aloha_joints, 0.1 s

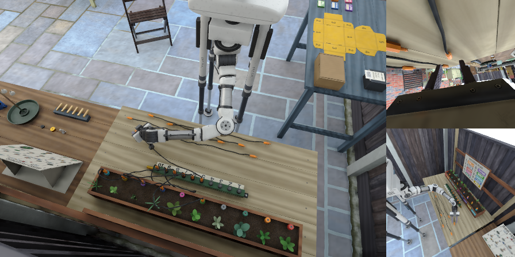R joints -20 68 90 92 -107 -57 -124, 634 -407 41, -33 -69 -64, 90 -44 0, 41. Torso joints 652. Base. Camera 1146 114 1151, -48 -16 -86, -29 96 -2
[-0.346, 1.181, 1.577, 1.600, -1.874, -0.988, -2.157, 0.37, 0.652, 0.000, 0.000, 0.000]

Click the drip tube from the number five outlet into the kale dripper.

[-0.337, 1.150, 1.587, 1.569, -1.867, -0.990, -2.123, 0.21, 0.652, 0.000, 0.000, 0.000]
